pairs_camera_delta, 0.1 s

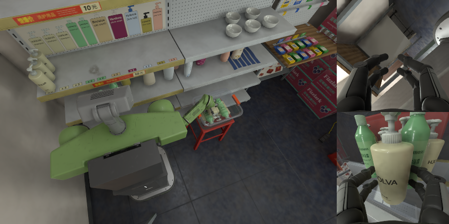R 359 -45 1365, 34 15 93, -87 43 25, 74, tips 19 -46 147, 18 45 147, -18 45 146, -18 -45 146. L -390 602 1278, 20 94 -29, 65 9 75, 20, tips 18 18 146, 18 -18 147, -18 -18 147, -18 18 147. Base. Camera 1863, 0 -47 -88

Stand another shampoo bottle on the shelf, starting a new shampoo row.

R: position x=+0 y=+0 z=-1 rotation rx=+0.0 ry=+0.1 rz=+0.0 grip=-7 thumb thumb_x=+0 thumb_y=+5 thumb_z=+0 index index_x=+0 index_y=-5 index_z=+0 middle middle_x=+0 middle_y=-5 middle_z=+0 ring ring_x=+0 ring_y=+5 ring_z=+0 | L: position x=+0 y=+0 z=+0 grip=-1 thumb thumb_x=+0 thumb_y=+0 thumb_z=+0 index index_x=+0 index_y=+1 index_z=+0 middle middle_x=+0 middle_y=+0 middle_z=+0 ring ring_x=+0 ring_y=+0 ring_z=+0 | base forward=+0 left=+0 turn_left=+0.0
